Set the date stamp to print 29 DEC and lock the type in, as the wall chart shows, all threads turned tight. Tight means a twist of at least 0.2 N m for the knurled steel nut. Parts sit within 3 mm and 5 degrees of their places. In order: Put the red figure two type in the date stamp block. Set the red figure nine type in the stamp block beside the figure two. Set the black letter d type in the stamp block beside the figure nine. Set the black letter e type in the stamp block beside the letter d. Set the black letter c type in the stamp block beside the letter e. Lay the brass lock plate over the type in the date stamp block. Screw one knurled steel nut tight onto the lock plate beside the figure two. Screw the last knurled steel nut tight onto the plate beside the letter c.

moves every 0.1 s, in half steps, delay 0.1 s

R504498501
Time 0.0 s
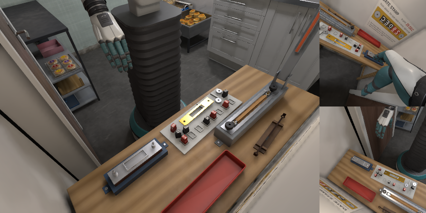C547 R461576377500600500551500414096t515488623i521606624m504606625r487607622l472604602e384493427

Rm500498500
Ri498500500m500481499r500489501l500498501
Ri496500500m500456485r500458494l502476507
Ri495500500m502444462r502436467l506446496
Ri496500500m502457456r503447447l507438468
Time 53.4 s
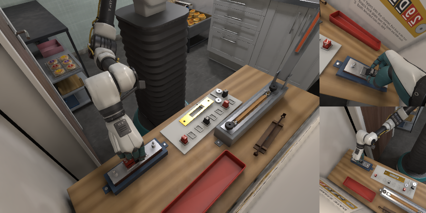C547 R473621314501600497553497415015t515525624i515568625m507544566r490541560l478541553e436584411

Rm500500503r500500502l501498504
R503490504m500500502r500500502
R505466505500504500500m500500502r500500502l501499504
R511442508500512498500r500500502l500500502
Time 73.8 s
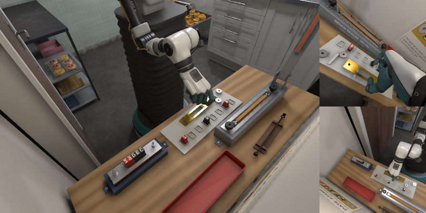C547 R527621366500600500565500424028t516517606i516577607m506543575r490540566l478539560e477602448

R498560502509500491500
R498560500505500493500
R500550502
R500536502
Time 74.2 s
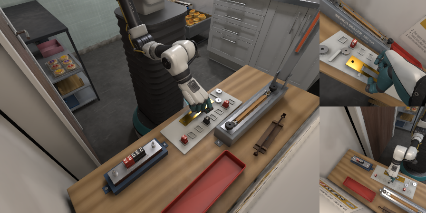C547 R527632366505600505565500424028t516517606i516577607m506543575r490540566l478539560e472603448

R501520504
hold
hold
R500496502
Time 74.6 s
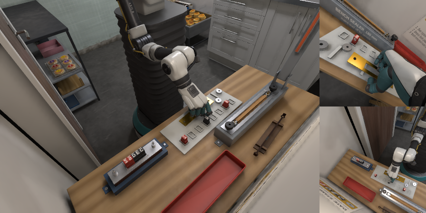C547 R527637366506600505565500424028t516517606i516577607m506543575r490540566l478539560e471604450

hold
Rt500505500i500495500
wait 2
Rt501502500i501495500
Rt501501500
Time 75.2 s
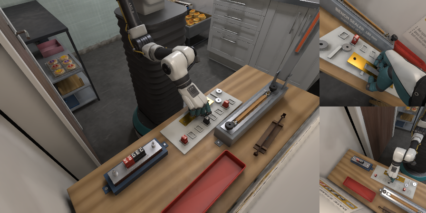C547 R527637366506600505565500424021t516522606i517572607m506543575r490540566l478539560e471604450

Ri500500501
Rt500500499i500499499m500500499r500500499
Rt500503499i501496498m500500497r500500497l501500498
R500496502t500505498i501493497
R500486502m500500497r500500497l501501497
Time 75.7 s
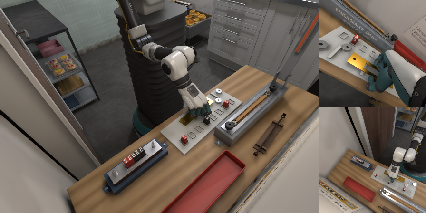C547 R527637366506600505565500424019t517522606i517569607m506543573r490540565l479539559e471604450

R500474502t500507498i501492498m500500497r500500497l501501497
R500450502m500500497r500500497
R500430502t500508498m500500497r500500497l500500498
R495412497m500500497r500500497l500500498
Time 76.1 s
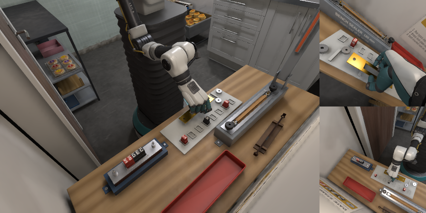C547 R527632366506600505565500424018t517523607i517569608m506543570r490540561l479540556e472604449

R484410486498500498500m500500497l500500498
R451436459495500497500m500500497r500501497l500501498
R421468431491500495500
R400490414491502493500m500501497l500501498
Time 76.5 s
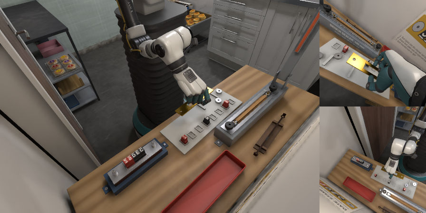C547 R521616360507600502565497424018t517523607i517569608m506544566r490540558l479540553e469601442

R398496412491502491500
R400496412489502492500r499501499
R405496415489502492500
R405496415489502492500
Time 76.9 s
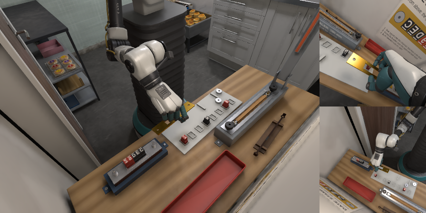C547 R501616341513599495563488424019t517523607i517569608m506545563r490541557l478541551e446597430

R400494414489502492500r500502499l500501499
R400494414489502494500
R403494415489504494500
R418496427489502494500
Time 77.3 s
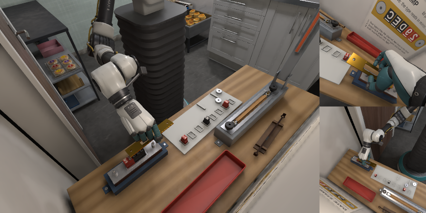C547 R481616322518598488562480424019t517523607i517569608m506545563r490543556l478542551e431587421

R435494445491502495500
R463494471
hold
hold
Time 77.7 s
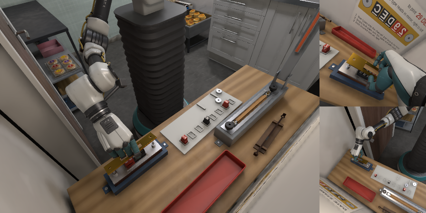C547 R470616312521596484560474424019t517523607i517569608m506545563r490543556l478542550e428580416

hold
hold
hold
R500500502502500500500
R503504504506500499500
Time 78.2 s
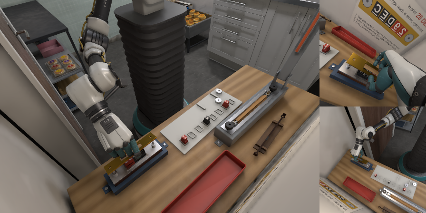C547 R470616312521597484560474424019t517523607i517569608m506545563r490543556l478542550e428580416

R503508504
R501510504
R501508504
R501504504
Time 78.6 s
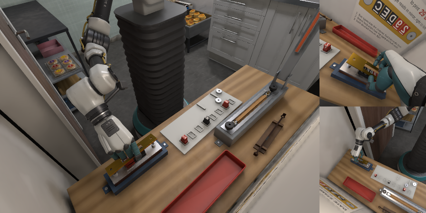C547 R470619312521597486560476424019t517523607i517569608m506545563r490543556l478542550e429580415

R503500506
R505496507
R505496507
R505494505498500502500
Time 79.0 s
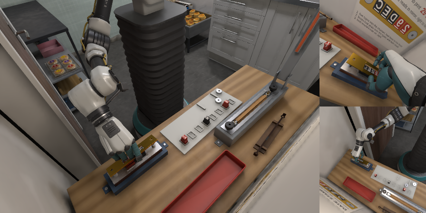C547 R471620312521597486560476424019t517523607i517569608m506545563r490543556l478542550e430580415

R503498506495502505500
R503498504493502509500
R502500502
R504496497503500506500
